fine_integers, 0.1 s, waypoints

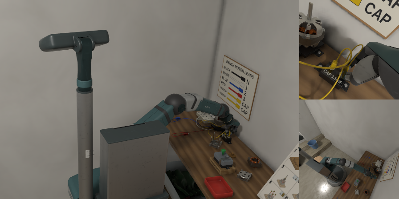R 215 -752 49, 20 -8 -98, -8 -99 6, 0, tips 18 38 124, 16 59 125, 6 45 63. Base. Camera -993 433 943, 81 -43 -40, -44 -89 7
21517,-75173,4869,30514,-1139,3198,0,1830,3752,12362,1575,5881,12481,630,4543,6255,0,0,0

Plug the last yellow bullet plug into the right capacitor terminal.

21437,-75107,4354,30562,-1111,3126,0,1641,5040,11931,1822,4434,11960,622,4526,6194,-49,0,3
